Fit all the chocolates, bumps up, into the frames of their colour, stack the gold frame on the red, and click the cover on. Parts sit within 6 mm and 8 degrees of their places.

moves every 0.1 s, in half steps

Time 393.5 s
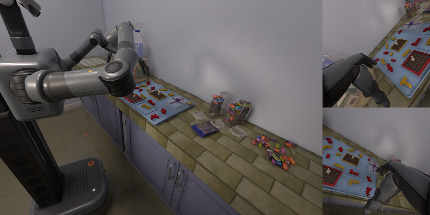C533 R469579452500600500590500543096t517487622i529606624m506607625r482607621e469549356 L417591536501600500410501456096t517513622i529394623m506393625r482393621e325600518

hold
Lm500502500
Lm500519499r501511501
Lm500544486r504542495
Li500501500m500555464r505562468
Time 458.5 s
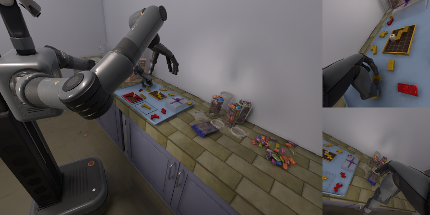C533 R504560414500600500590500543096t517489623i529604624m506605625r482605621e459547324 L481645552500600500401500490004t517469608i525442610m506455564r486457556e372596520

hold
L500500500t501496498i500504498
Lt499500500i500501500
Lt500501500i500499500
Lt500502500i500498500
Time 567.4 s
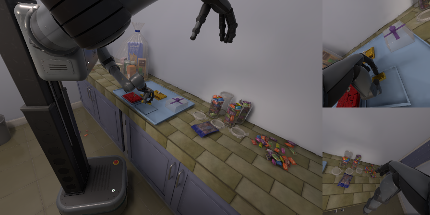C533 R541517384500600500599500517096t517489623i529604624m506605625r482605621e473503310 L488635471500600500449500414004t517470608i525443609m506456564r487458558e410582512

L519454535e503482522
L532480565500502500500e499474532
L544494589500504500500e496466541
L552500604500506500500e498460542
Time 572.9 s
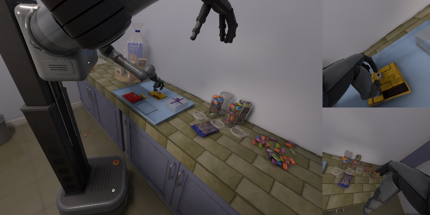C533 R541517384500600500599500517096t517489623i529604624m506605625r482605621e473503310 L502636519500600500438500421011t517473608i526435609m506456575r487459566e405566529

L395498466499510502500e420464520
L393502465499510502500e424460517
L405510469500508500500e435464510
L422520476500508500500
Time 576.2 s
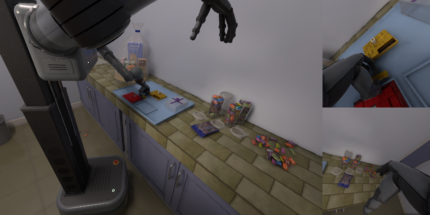C533 R541517384500600500599500517096t517489623i529604624m506605625r482605621e473503310 L476646511484598488434480428004t517470607i525442609m506456571r487459564e389558532

Lm500500497r500500497
Lm500500497
Lm500500497r500500497
L501498498
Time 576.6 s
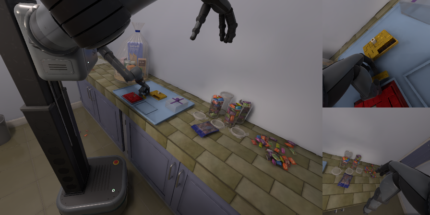C533 R541517384500600500599500517096t517489623i529604624m506605625r482605621e473503310 L476646511484598488434480428004t517470608i525443609m506456568r487459560e389558532

L503496497m500500497r500499497
L510494491
L517494483
L524498475m500499498r500499499
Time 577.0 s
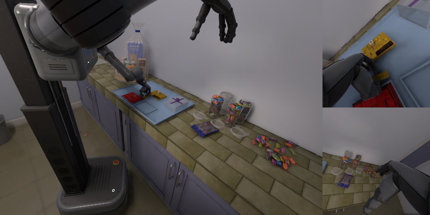C533 R541517384500600500599500517096t517489623i529604624m506605625r482605621e473503310 L478645508484598488434480428004t517470608i525443609m506456565r487458558e391560532

L527500472e529522491
L529500472
L523502477
L514504486
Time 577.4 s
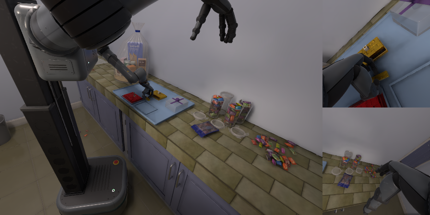C533 R541517384500600500599500517096t517489623i529604624m506605625r482605621e473503310 L484646503484598488434480428005t517470608i525443609m506455563r486457557e396564529

L505504493
hold
L500502500t501495498i500505497
Lt501498499i500502499
Lt500501500i500499500
hold
Lt500502500i500498500
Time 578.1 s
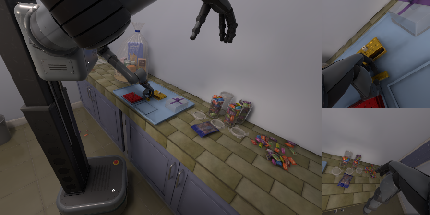C533 R541517384500600500599500517096t517489623i529604624m506605625r482605621e473503310 L484646502484598488434480428006t517471607i525442609m506455563r486457557e397565529

Lt500503500i500497500
Lt500505501i500494500m500500501
Lt501503500i501493500m500501505r500501504
Lt501500500m500500506r500502506
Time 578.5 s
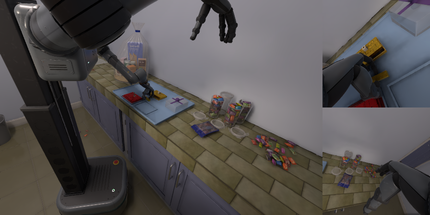C533 R541517384500600500599500517096t517489623i529604624m506605625r482605621e473503310 L484646502484598488434480428013t517475608i525436609m506456565r487458558e397566529

Lm500500506r500502507
Lm500500506r500501505
L500498500506500494500t500499500m500500505r500500504
L499498497512500483500m500500503
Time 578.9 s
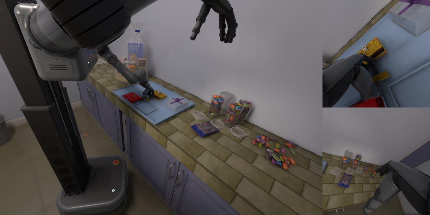C533 R541517384500600500599500517096t517489623i529604624m506605625r482605621e473503310 L484646503486598490433483428013t518474608i526434609m506456573r487460565e397566529

L497498497514500480500
L497498497516500480500m500500501
L498500499512500485500
L500500500
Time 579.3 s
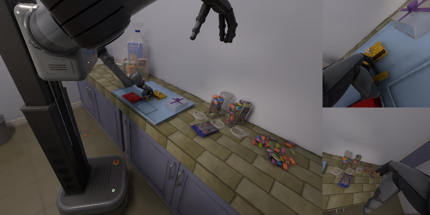C533 R541517384500600500599500517096t517489623i529604624m506605625r482605621e473503310 L484646503499600500432500427012t518474608i526434609m506456575r487460567e393568527

hold
hold
L498500499500502500500
L499500497500504500500t500497500i500503500
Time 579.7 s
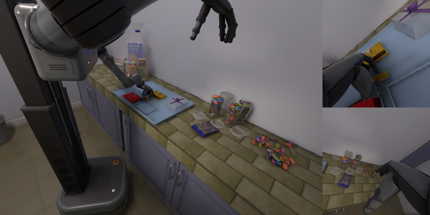C533 R541517384500600500599500517096t517489623i529604624m506605625r482605621e473503310 L484646502500600500432500427012t518474608i526434609m506456575r487460567e393568527

Lt500495500i500505500
Li500505500
Li500505500
Li500505500
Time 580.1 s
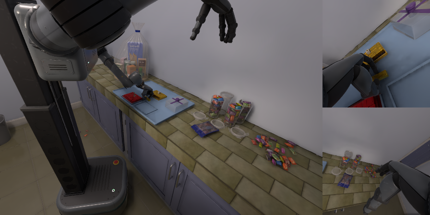C533 R541517384500600500599500517096t517489623i529604624m506605625r482605621e473503310 L484646502500600500431500428005t518469608i525439609m506456575r487460567e392567527

Lt500503500i500505500
Lt500501499i500501499
Lt500498498i500502498m500500497r500500498
Lt501496498i500501498r500500497
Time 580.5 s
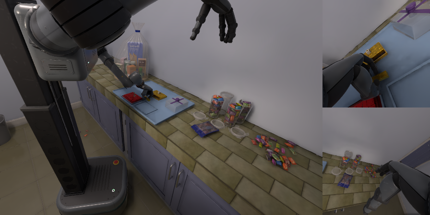C533 R541517384500600500599500517096t517489623i529604624m506605625r482605621e473503310 L484646502500600500431500428005t517471607i525442609m506456574r487459566e393567527

Lt501495499i500503499m500500497
Lm500500497r500500497
Lt500496499i499504498m500500497r500500497
Lt500495499i499505498m500500497r500500497
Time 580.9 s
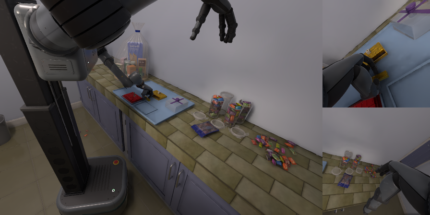C533 R541517384500600500599500517096t517489623i529604624m506605625r482605621e473503310 L484646502500600500431500428004t517469607i525442609m506456570r487459562e392567527

R500500500 L500498500t501494498i500506497m500500497r500500497
L502482501m500500497
L508464503t501493498i500507497m500500497r500499498
L529458508500494500500e520490509
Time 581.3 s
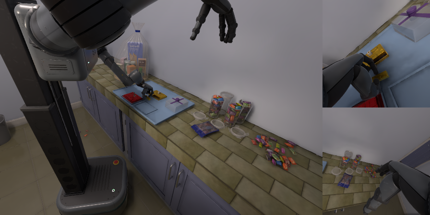C533 R541517384500600500599500517096t517489623i529604624m506605625r482605621e473503310 L485642502500600500431500428004t517469608i525442609m506456566r487459559e392566528

L551464517500488500500m500499498r500499498e539502504
L571478522500486500500e554518492
L577494524500484500500e559526483
L558508517500488500500
